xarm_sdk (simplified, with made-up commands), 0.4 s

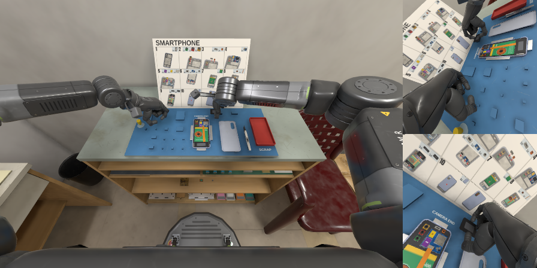R 567 -68 36, 2 0 -100, 100 -3 2, 16, tips 17 25 106, 17 68 108, 7 44 67, -10 41 59, -21 41 53. L 495 179 53, 0 0 -100, -71 71 0, 6, tips 18 -32 106, 18 -63 108, 6 -43 74, -10 -40 66, -22 -39 60. Base. Head 0 50. Camera 90 0 494, 61 0 -79, 0 -100 0
right.set_servo_cartesian([566.8, -68.2, 35.7, 178.9, -0.2, 88.1])
right.set_gripper_position(140)
right.move_thumb(17.1, 25.0, 106.2)
right.move_index(17.1, 68.2, 107.7)
right.move_middle(6.6, 43.5, 66.6)
right.move_ring(-9.9, 41.3, 59.3)
right.move_little(-21.4, 40.9, 53.3)
left.set_servo_cartesian([494.9, 178.5, 52.7, -179.8, 0.1, -135.1])
left.set_gripper_position(52)
left.move_thumb(17.6, -32.0, 106.3)
left.move_index(17.9, -62.6, 108.2)
left.move_middle(6.4, -43.1, 74.2)
left.move_ring(-10.2, -40.2, 65.7)
left.move_little(-21.7, -38.8, 59.6)
base.move(0.0, 0.0, 0.0)
head.move(-0.1, 50.1)

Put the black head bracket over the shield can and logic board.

right.set_servo_cartesian([516.7, -14.3, 30.9, 178.9, 0.0, 88.1])
right.set_gripper_position(111)
right.move_thumb(16.9, 26.5, 105.2)
right.move_index(17.3, 64.5, 106.4)
right.move_middle(6.6, 43.5, 66.5)
right.move_ring(-10.0, 41.5, 59.0)
right.move_little(-20.9, 40.9, 53.3)
left.set_servo_cartesian([494.6, 179.7, 52.7, -179.7, 0.1, -135.1])
left.set_gripper_position(54)
left.move_thumb(17.6, -31.5, 106.4)
left.move_index(17.9, -62.4, 108.1)
left.move_middle(6.4, -43.2, 74.4)
left.move_ring(-10.3, -40.4, 65.3)
left.move_little(-21.4, -38.8, 59.6)
base.move(0.0, -0.1, 0.0)
head.move(-0.2, 50.0)
